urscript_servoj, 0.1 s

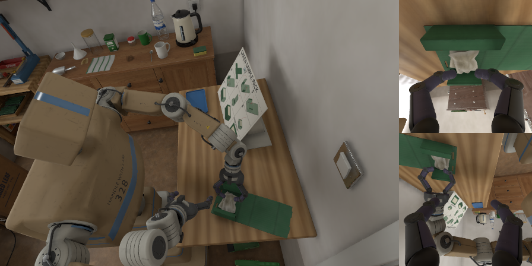R joints 94 44 -63 133 -70 9 20, 334 -91 209, 16 63 -76, -97 24 0, 103, tips 0 -60 146, 0 59 147. L joints 95 -13 -116 39 -54 45 -45, 452 -50 42, -17 -44 -88, 93 -37 0, 32, tips 0 25 130, 0 -24 131. Torso joints 480. Base. Camera 464 -380 922, -11 61 -79, 99 -3 -16
servoj([1.6428, 0.7749, -1.1078, 2.3146, -1.2222, 0.1649, 0.3407]) # right
rq_move(48) # right
set_thumb([0.000, -0.060, 0.146]) # right
set_index([0.000, 0.059, 0.147]) # right
servoj([1.6616, -0.2296, -2.0260, 0.6828, -0.9387, 0.7838, -0.7819]) # left
rq_move(190) # left
set_thumb([0.000, 0.025, 0.130]) # left
set_index([0.000, -0.024, 0.131]) # left
set_torso([0.480])
set_base([0.000, 0.000, 0.0000])

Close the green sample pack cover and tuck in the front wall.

rq_move(47) # right
set_thumb([0.000, -0.059, 0.146]) # right
servoj([1.7307, -0.1940, -1.9910, 0.7367, -0.9841, 0.8012, -0.7780]) # left
set_base([0.000, 0.000, 0.0005])
